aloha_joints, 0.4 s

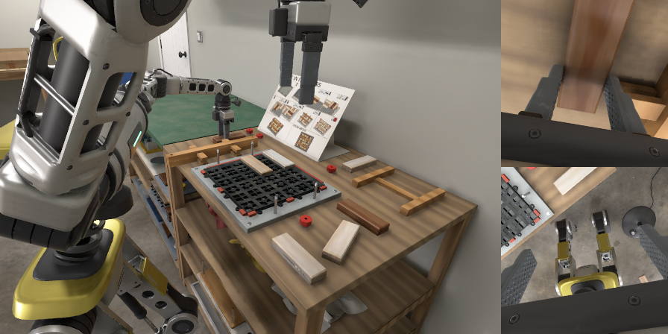R joints 152 15 -121 75 -32 100 -133, 394 -86 1258, 0 0 -100, 0 -100 0, 110. L joints 41 89 -52 64 94 -81 -3, 319 662 883, 0 0 -100, 39 -92 0, 45. Torso joints 392. Base. Camera 249 -558 1364, 14 88 -46, 99 -15 2
[0.723, 1.554, -0.903, 1.109, 1.643, -1.409, -0.057, 0.41, 2.650, 0.269, -2.117, 1.302, -0.564, 1.754, -2.314, 1.00, 0.392, 0.000, 0.000, 0.000]

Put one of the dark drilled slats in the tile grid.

[0.730, 1.563, -0.895, 1.121, 1.638, -1.422, -0.052, 0.33, 2.650, 0.270, -2.117, 1.303, -0.564, 1.754, -2.314, 1.00, 0.392, 0.000, 0.000, 0.000]
